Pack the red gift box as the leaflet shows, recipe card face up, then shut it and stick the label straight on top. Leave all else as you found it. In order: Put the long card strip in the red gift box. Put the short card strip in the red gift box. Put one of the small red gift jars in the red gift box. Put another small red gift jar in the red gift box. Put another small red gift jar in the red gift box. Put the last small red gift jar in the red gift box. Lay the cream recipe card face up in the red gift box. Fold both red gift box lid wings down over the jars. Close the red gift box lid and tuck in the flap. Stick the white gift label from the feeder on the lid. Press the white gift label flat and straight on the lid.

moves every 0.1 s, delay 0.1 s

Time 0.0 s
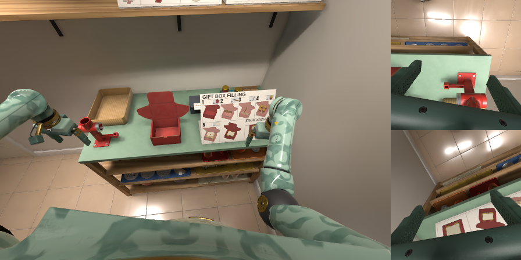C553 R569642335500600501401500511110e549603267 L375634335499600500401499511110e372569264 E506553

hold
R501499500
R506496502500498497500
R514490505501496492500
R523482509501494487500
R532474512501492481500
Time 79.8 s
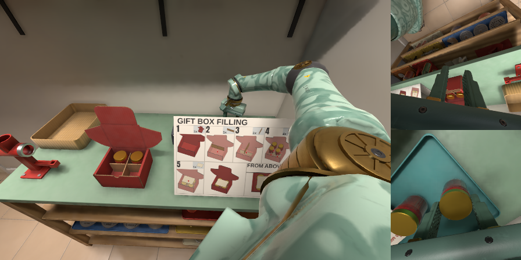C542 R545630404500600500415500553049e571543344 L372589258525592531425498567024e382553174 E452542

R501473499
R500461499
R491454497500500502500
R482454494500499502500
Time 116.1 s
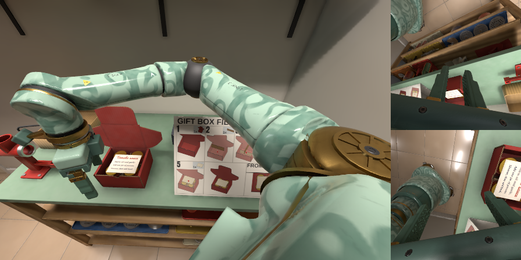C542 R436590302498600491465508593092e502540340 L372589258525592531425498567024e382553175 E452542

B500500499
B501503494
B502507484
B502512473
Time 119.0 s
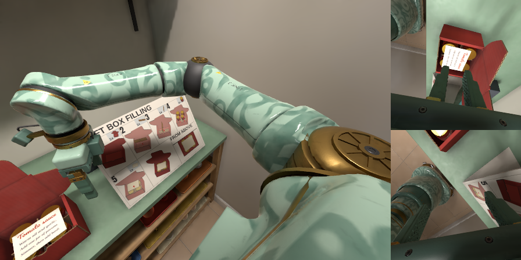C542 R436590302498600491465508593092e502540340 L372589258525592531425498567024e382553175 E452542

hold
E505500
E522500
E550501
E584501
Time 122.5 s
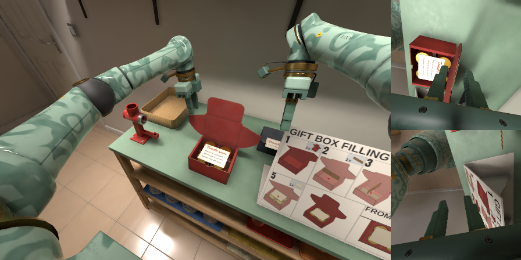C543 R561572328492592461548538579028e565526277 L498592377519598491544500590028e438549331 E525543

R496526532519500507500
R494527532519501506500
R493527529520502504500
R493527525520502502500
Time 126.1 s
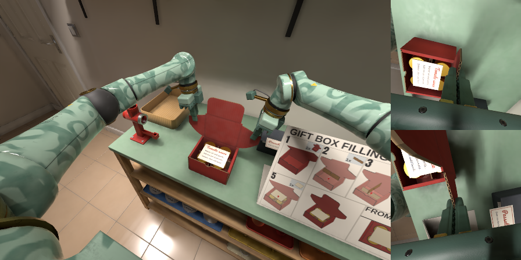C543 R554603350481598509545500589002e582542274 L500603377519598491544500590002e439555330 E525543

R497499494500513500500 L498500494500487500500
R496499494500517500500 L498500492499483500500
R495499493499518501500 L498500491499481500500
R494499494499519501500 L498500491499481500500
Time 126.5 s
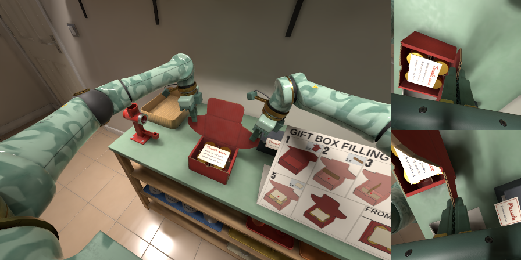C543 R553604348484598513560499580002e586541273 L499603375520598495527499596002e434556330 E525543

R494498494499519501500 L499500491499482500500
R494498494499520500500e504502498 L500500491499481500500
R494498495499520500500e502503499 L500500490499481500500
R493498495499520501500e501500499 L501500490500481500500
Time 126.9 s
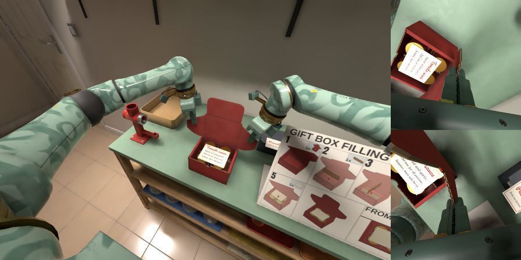C543 R550604345488598517579499561002e589541271 L499603372521598501499500600002e429555329 E525543

R493498496499519501500 L501500490500482500500
R492498496499519500500 L502500491500482500500
R492498497499519500500 L502500491499481500500
R492498497499519501500 L503500491499481500500
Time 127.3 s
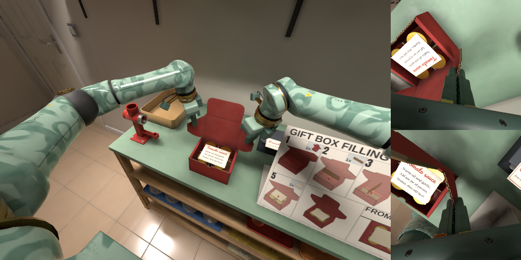C543 R548604344493598520593499536002e589541271 L499603368520598506471499596002e426554328 E525543

R492498497499519501500 L504500492500482500500
R492498498499519501500 L504500492500482500500
R492498499499519501500 L505500492500482500500
R492498499499519501500 L505500492500481500500
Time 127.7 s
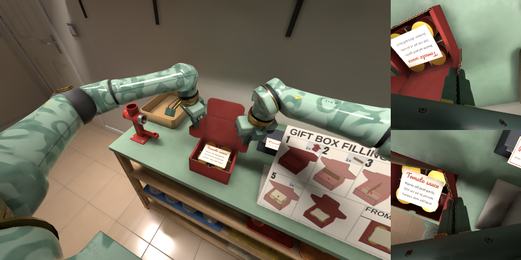C543 R544604343499598521600499509002e586540272 L500603366517598511446500584002e426553329 E525543

R492499499500519501500 L506500493500481499500
R492499500500519501500 L506500493500482499500
R492499500499519501500 L506500494500482500500
R492499501500519501500 L506500494500482500500
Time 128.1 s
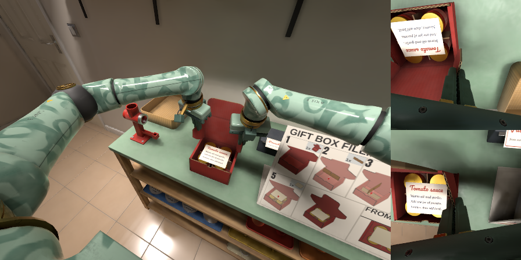C543 R541604343505598521598499481002e582540274 L502603363513598516425500566002e428552329 E525543

R492500499502518500500 L506501493503483498500
R492502497506517499500 L505503492506484496500
R492504494510512497500 L501506490510489494500
R492506491513506495500 L498508489513494493500
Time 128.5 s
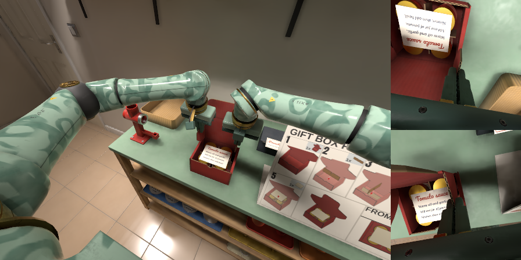C543 R538604343512596524590499456002e578540276 L505604360511597523410500544002e429551330 E525543

R493507489515502494500 L496510488515498492500
R493508489515500493500 L495512489516500492500
R494509489515498492500 L494513490516502492500
R495510489514496492500e494492502 L494513490516504493500
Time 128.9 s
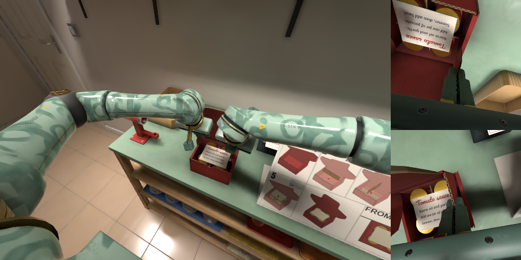C543 R536608340523587543587501451002e579541275 L503607356519588544408501539002e421556327 E525543

R496508491511496494500e491488503 L495511492513504495500
R497506494507497496500e489487503 L497509494508503497500
R497503496503498498500e495493501 L499506496504502498500
hold
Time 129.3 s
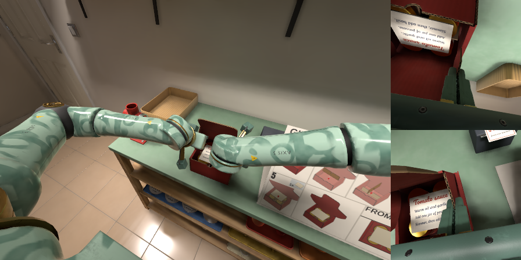C543 R535611337530576558589500454002e576537276 L501610354528576559410500543002e414561323 E525543

hold
R498499499499498501500
hold
hold
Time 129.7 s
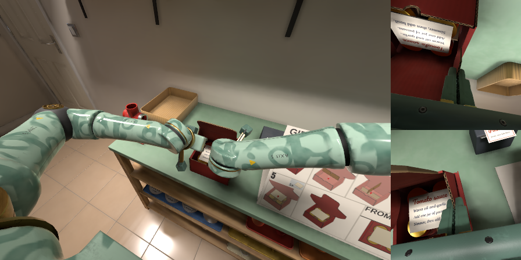C543 R535612336531574560589500455002e575536277 L501611353529574561410500543002e414562323 E525543

R498499500499499501500 L500500500500500500500
hold
hold
hold
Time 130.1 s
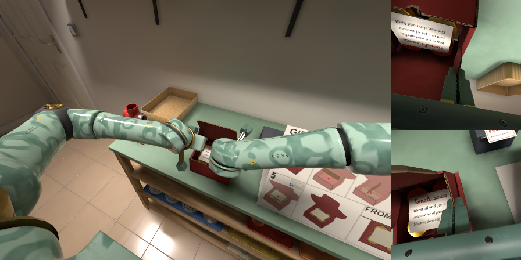C543 R535612336531574560589500455002e575536277 L501611353528574561409500543002e414562323 E525543

L500499500500500500500
hold
R498499499
hold
L500499499500500500500
hold
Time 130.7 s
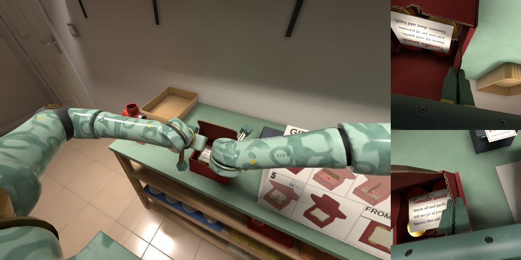C543 R535612336530574560589500455002e575536276 L501611353528574561409499542002e414562323 E525543

hold
L500500500
hold
L500500500500500499511
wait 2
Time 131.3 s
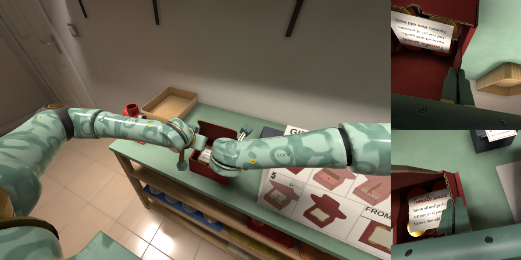C543 R535612336530574560589500455002e576537276 L501611353528575561409499542003e414562323 E525543

hold
L499501500502501499500
L499504499505502498500
L500507499509502496500
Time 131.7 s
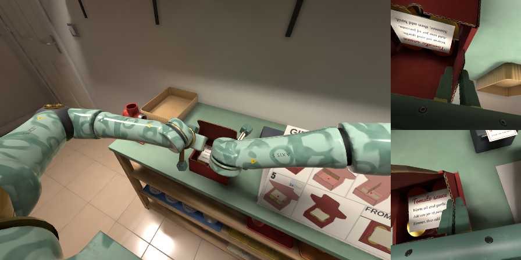C543 R535612336530575559589500455002e576536276 L501611353528574561409500542013e414562323 E525543

L500508499513501493500
L500508500516500492500
L500507500517500492500
L500507499517500491500
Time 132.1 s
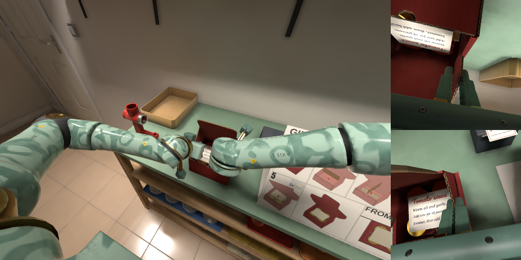C543 R535612336530575559589500455002e576536276 L501615354535560572410500544013e411568319 E525543

L500506499517500491500e498517491
L500506498515500492500
L500504499512500494500
L499503498508500496500
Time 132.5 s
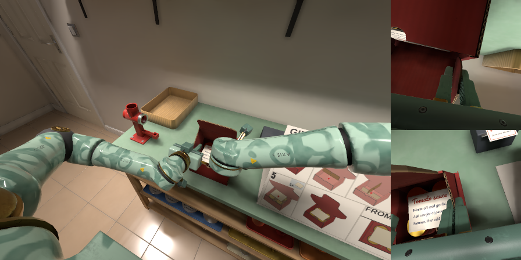C543 R535612336530575559589500455002e576536276 L501617353540537583410500544013e411575315 E525543

L499501499504500498500
hold
hold
R499499500501500500540 L500499500500500500487
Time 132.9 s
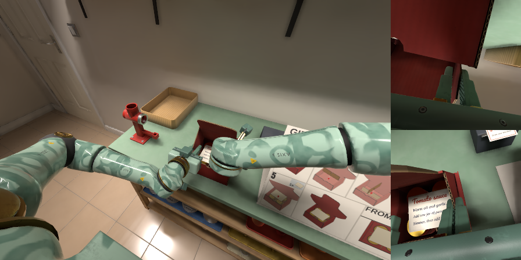C543 R534612336530575559589500455002e576536276 L501618353542530586410500544013e411578314 E525543

R499499500501500500540
R499499500501500500540
R501500499500500500517
hold
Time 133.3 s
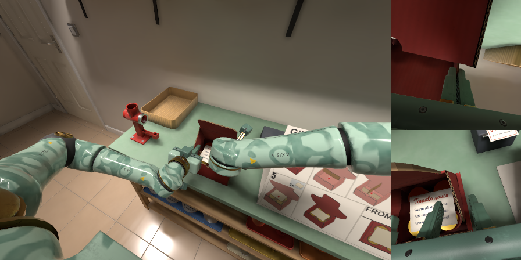C543 R534612336530574560589500455050e576536276 L501618353541530586410500543002e411578314 E525543

hold
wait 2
R500499499
R498495496e497491500
R496490492e494482500
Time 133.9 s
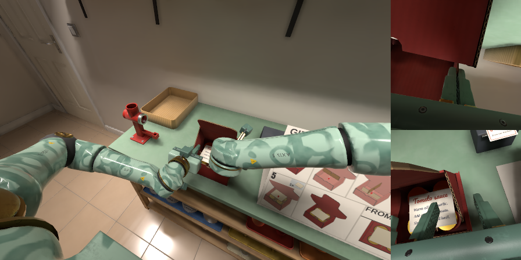C543 R534612336530575560589500455058e576536276 L501618353541530586410500543002e411578314 E525543

R494484487500498499500e495478499
R493480484500496499500
R493477485498492498500
R493476488497487496500
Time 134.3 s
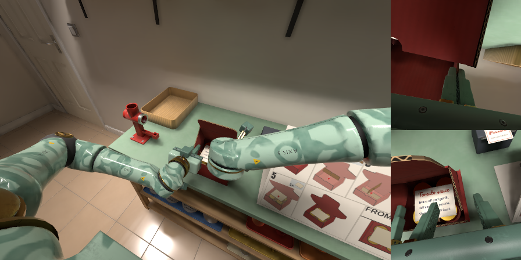C543 R532605331528574561591499459058e575528276 L501618353541530586410500543002e411578314 E525543

R495473491497483495500
R496470493498482495500
R498468495499482495500
R499468498499482495500
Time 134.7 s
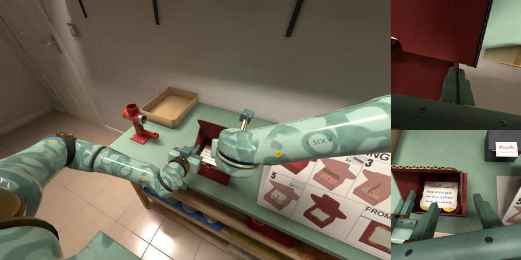C543 R530593327518575563598491482058e579519272 L501618353541530586410500543002e411578314 E525543

R499468502500482495500
R500469505500483495500
R500471508500483495500
R500474511500482495500e509486488
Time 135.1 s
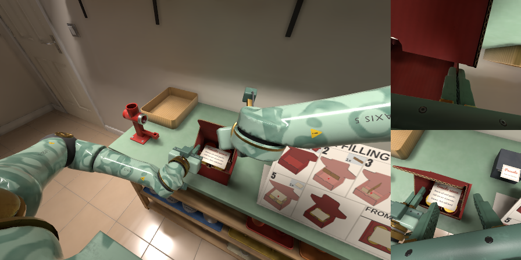C543 R529580328507575566598484508058e585511266 L501618353541530586410500543002e411578314 E525543

R501477514500482495500e507489490
R501480516500483494500e508495493
R501484517500483494500e509504497
R501488518500483495500
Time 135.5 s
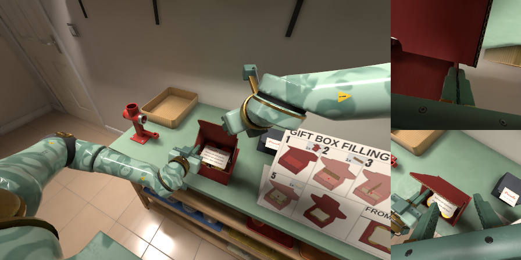C543 R529571335496575566591476533058e589506262 L501619353541530586410500543002e411578314 E525543

R501492519499482495500
R500494520500482494500
R499499519500483494500
R499502517500483494500
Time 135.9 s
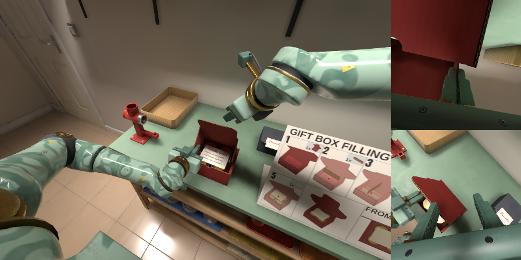C543 R529569343486577563578470555058e591509262 L501618353541530586410500543002e411578314 E525543

R499505515500482494500
R499508514500482494500
R498511512499483494500
R497513509499484494500
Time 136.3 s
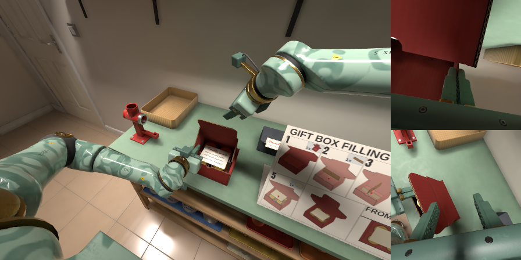C543 R529572349477579557559465573058e590514265 L501618353541530586410500543002e411578314 E525543

R497512506500486495500
R498510503500489496500
R497508497
R495507491500498499500
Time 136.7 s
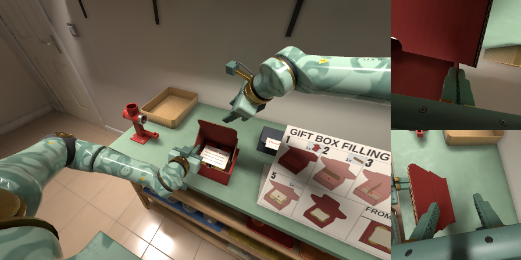C543 R528577352473582551542462583058e588519268 L501618353541530586410500543002e411578314 E525543

R493509485
R491511481
R490515480
R491518481
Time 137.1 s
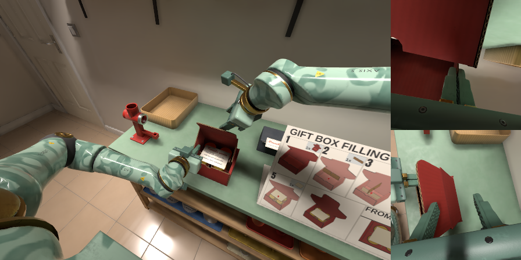C543 R525581346473582551541462583057e589519268 L501618353542530586410500544002e411578314 E525543

R492523484
R494525487 L500499500500500500500
R497527493
R499527498
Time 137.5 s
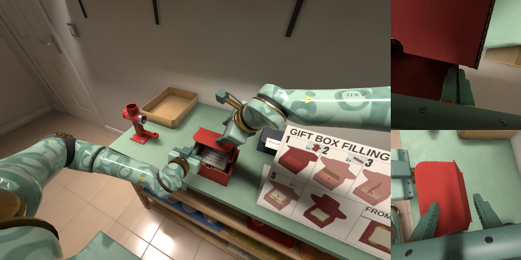C543 R522590340473581551541462583057e589521268 L501619353542529586410500544002e411578314 E525543

R502527504
R504526508499500500500e496515505
R504521508
R504515507
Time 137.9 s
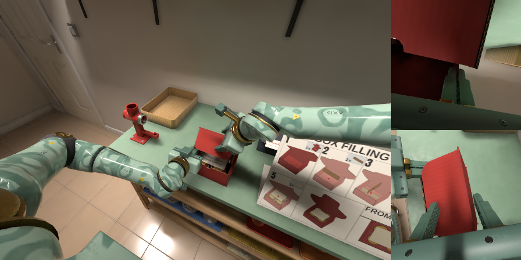C543 R523601343472582550541463583057e589528270 L501619353542529586410500544002e411578314 E525543

R503508505
hold
hold
hold
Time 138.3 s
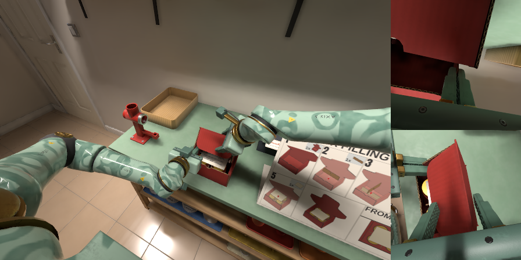C543 R524604344472582550541463583058e588531271 L501619353542530586410500544002e411578314 E525543

L499499500500500500512
hold
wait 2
L500499498
L498498494
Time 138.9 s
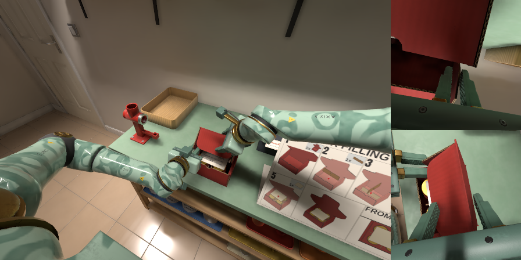C543 R524604344473582550541463583058e588531271 L501618353542530586410500544014e411577314 E525543

L495497490
L493495486
R499503498 L489493486
R498508495 L483490489
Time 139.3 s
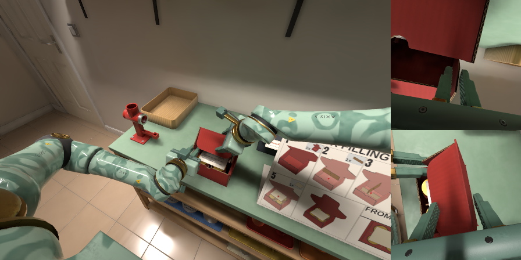C543 R524604344473582550541463583058e588531271 L499617350542530586410500544014e409578313 E525543

R496514493 L479489495
R496518492 L480490501e482484497
R497520492 L483493504501499500500e487486498
R498517494 L491496503
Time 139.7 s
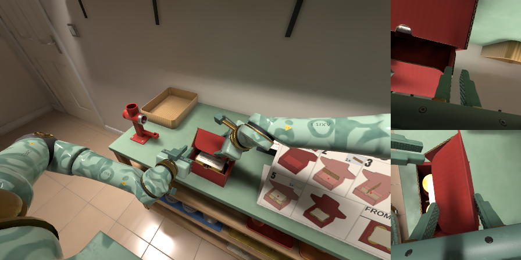C543 R522608342473582551541462583058e588533272 L492613347542530585410500544014e401573311 E525543

R498511497
R499507498 L500500500
hold
hold
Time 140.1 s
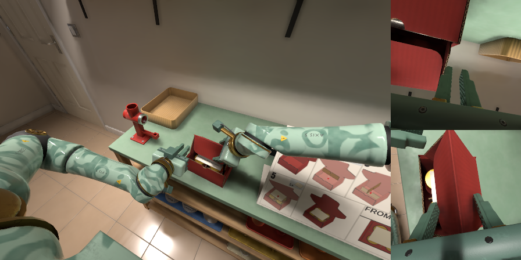C543 R522613341473582551541462583058e588536272 L490612348542529586410500544014e400572310 E525543

hold
R497501495499505500500
R494502492499508501500
R493504492500506501500
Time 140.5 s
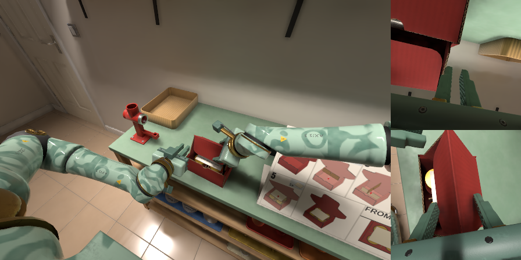C543 R522613340474582551543462582058e587536272 L490613348542529586410500544014e400572310 E525543

R496506495500503500500
R496505494
R496503493
R495501492499499501500
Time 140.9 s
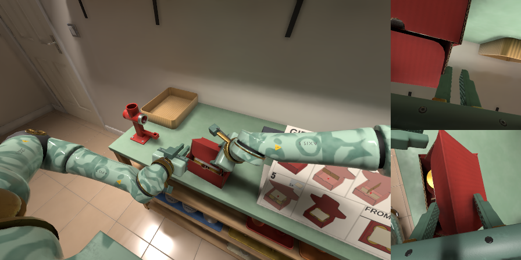C543 R520615338477582553548462579059e586537273 L490613348542529586410500544014e400572310 E525543

R495499491
R494502491498500501500
R495505493
hold
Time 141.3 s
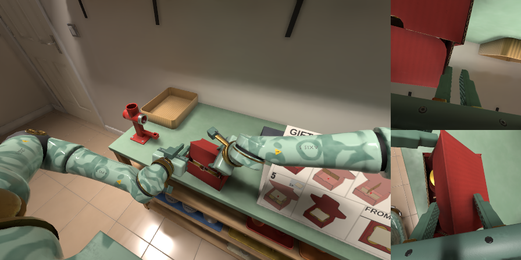C543 R518615335477582552548463579059e586538272 L490613348542529586410500544014e400572310 E525543

hold
R498502497
hold
R498503497
R497505496498499501500
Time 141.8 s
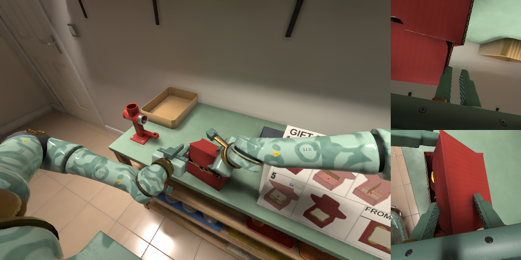C543 R518616334477582553549463579059e586538272 L490613348542530586410500544014e400572310 E525543

R496508494
R495513493497499502500
R496517493496500502500
R495523492495500502500
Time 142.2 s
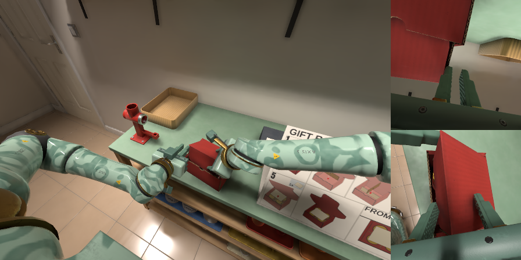C543 R517617334476581553549463579060e586539273 L489613348542529586410499544014e400572311 E525543

R495529491493500502500
R495532490491499503506e494515503
R500501502500500500500
hold
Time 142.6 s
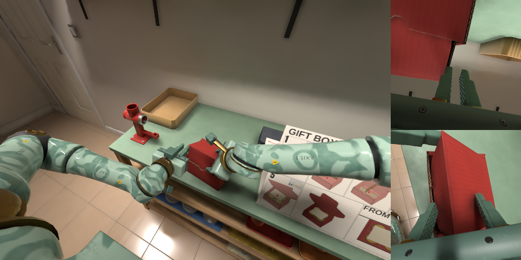C542 R517617334476579557549460577062e586541274 L490612348542529586410500544014e400572311 E525543

hold
R500503499498500500490
R499503499499500500490
R499504499498500500508
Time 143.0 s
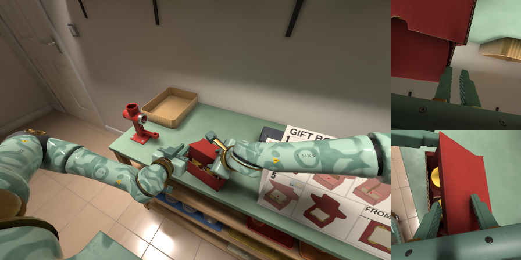C543 R517616335477579556549459577050e586539273 L490612348542529586410500544014e399572310 E525543

hold
R499502500499500501500
L499500499
L497499495
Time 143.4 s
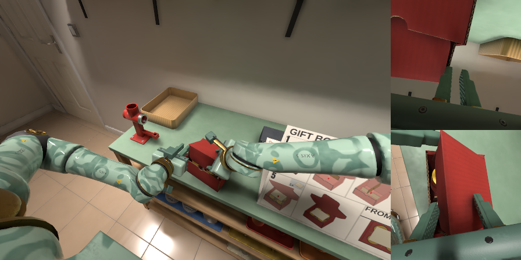C543 R517617334477580556549460577058e586540273 L490612348542529586410500544014e400572310 E525543

L494499489
R500502500 L495503482500501500500
L498510477500503500500
L507519477500505500500
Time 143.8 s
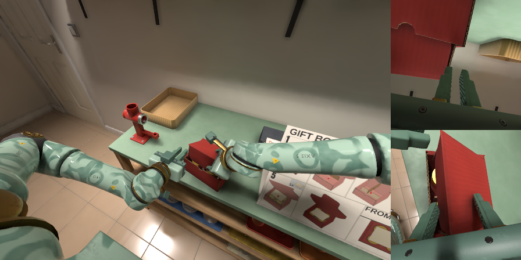C543 R517617334477580556549460577058e586540273 L488613342543529586411500545014e398572309 E525543

L514526479500507500500e511515499
L518530480500508500500e515516500
Re501504499 L518530479500508500500e515517499
L517530479500507500500e516518498
